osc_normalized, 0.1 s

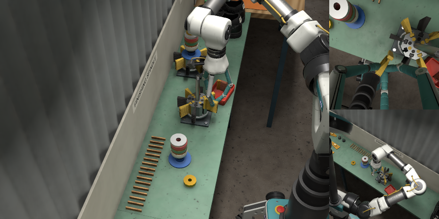R 407 -103 155, -1 6 -100, -33 -94 -6, 6, tips 0 -14 199, 4 4 197, -6 5 197. Camera 435 956 1195, 10 -69 -71, -99 -10 -4

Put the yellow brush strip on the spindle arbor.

[0.031, -0.037, -0.013, 0.012, 0.007, -0.193, 0.93, 0.000, 0.000, 0.000, 0.000, 0.000, 0.000, 0.000, 0.000, 0.000]
